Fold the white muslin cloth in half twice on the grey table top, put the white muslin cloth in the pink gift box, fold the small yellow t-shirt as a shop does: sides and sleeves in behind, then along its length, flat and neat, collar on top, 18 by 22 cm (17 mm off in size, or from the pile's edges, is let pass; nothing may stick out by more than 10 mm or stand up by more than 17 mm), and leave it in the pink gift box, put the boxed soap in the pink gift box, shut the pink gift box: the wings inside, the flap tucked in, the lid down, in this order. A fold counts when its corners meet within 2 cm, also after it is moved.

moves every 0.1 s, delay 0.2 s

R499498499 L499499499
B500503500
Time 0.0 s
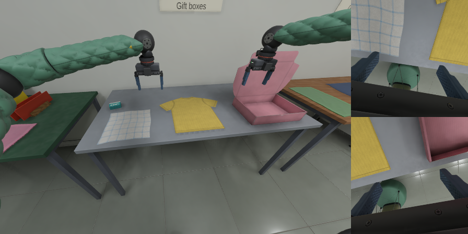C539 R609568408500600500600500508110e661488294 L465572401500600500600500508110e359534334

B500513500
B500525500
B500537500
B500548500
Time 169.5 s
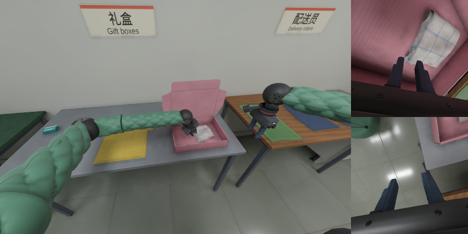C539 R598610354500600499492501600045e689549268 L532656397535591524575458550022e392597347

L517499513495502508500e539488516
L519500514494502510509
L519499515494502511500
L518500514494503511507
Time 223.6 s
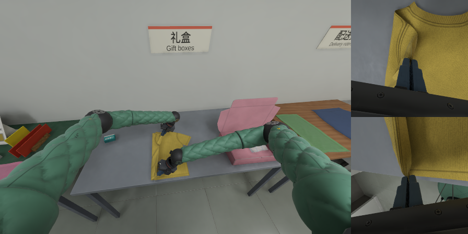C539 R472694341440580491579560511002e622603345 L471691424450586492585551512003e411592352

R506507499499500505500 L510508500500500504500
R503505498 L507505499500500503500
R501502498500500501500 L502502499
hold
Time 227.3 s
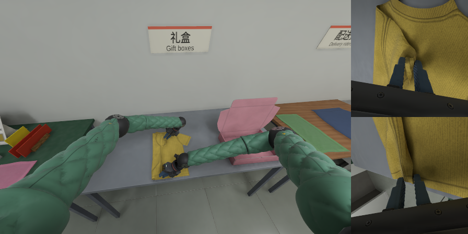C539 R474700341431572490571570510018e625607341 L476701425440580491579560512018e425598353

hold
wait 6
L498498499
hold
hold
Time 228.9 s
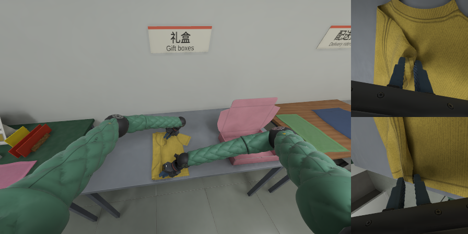C539 R476700342431572490571569510018e627606340 L477701425440580491579560512018e427598353

R514500500 L518500501
R515499500500500499500 L516499501
R515497500501500497500 L516497501501501497500
R515495500501500494500 L515494500501501494500
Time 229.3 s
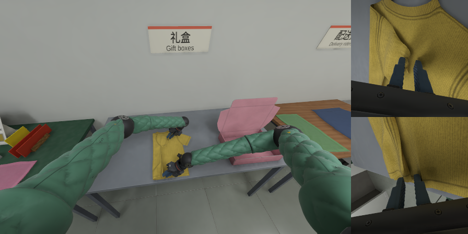C539 R481701342431572490571570510018e629604340 L483701426440580491579561512018e432599353

R513491500501500491500 L511490500501500493500
R510487500501500490500e498481509 L509486500501500492500e501496501
R507485499501500491500 L507484500501500492500e499494502
R506484499501499492500 L506483500501500493500
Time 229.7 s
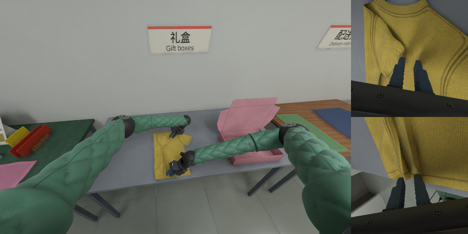C539 R487698343439579491578561511018e633598340 L489698426448585492584553512018e431598353

R506483499501499493500 L505483500501500494500
R506483500501500494500 L504483500501500495500
R504487499501500495500 L503486499501500496500
R502491499500500496500 L501491498500500497500
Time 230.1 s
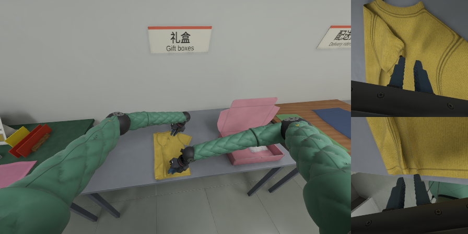C539 R490691344448585492584553512018e633592342 L492692427455589494588545512018e426594354

R500495498500500498500 L499495499500500498500
hold
L499498499
hold
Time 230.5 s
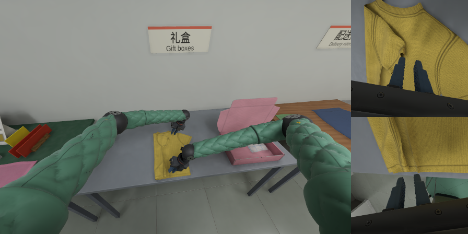C539 R491689344450587493586550512018e633590343 L493690427458591494590542513018e424594354

R501499499 L498498497
R510497500500500498500 L493497491500500498500
R522495503500500497503e512486496 L486495483501500496503
R533494507501500495500e519480492 L479494475501499494500e464499495
R541493511501500494500e523477489 L476494469501499493500
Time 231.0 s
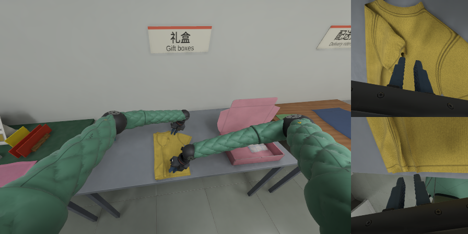C539 R494689344452587493586549512018e635588341 L491689425460591494590541512018e417593353

R543492514501500494500e522477488 L478493465501500492500
R545494517501500493500e521478488 L480494462501500492500
R542495521501500493500e516479491 L484495461501500492500
R540495526501500492503 L488496459501500491503
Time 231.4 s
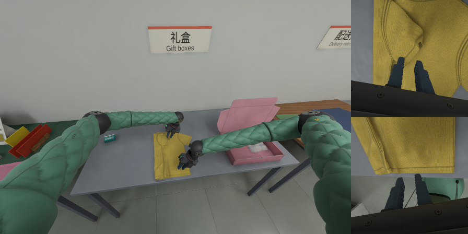C539 R511686350458591494590542513021e646578336 L482687412469595496594531513021e396591349

R537496529501500492500 L493497456500500491500
R532497530501500492500 L499499454500500492500
R529499535501500493500 L505500453500500494500e482509488
R525500538501500493500 L510499454500500495500e490508492
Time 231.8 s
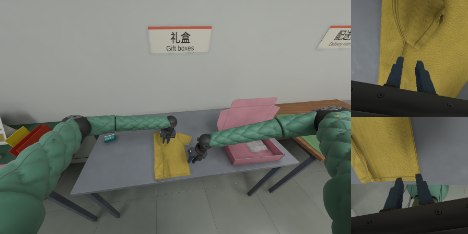C539 R528685361468595495594532513024e652571332 L479686395481598497597519514024e380594341

R521500541501500494500 L514499456500500496500e496509495
R518500543501500494500 L515501457500500497500e499513495
R514500543501500495500 L516501461500500497500e502511497
R511500544501500495500 L518500462500500497500
